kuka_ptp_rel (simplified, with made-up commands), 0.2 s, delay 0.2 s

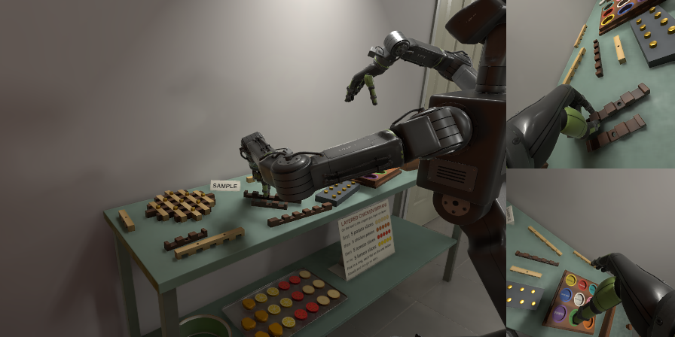R joints 117 36 -84 109 -97 93 -108, 463 -103 328, 1 0 -100, 100 0 1, 96, tips 15 -12 123, 21 106 124, 4 106 125, -13 107 122, -28 104 102. L joints 57 57 -58 85 93 -60 -34, 533 285 36, -1 -1 -100, -62 79 0, 6, tips 16 -32 124, 16 -61 125, 6 -45 63, -10 -43 56, -22 -42 51. Torso joints 414. Base. Camera -297 968 484, 76 -57 -32, -60 -80 0

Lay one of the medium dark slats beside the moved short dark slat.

R: PTP_REL {A1 -0.05, A2 0.02, A3 -0.03, A4 0.06, A5 -0.05, A6 -0.04, A7 0.05}
L: PTP_REL {A1 0.45, A2 0.07, A3 -1.05, A4 -0.20, A5 0.42, A6 0.63, A7 -0.20}
L: GRIP(0.0)
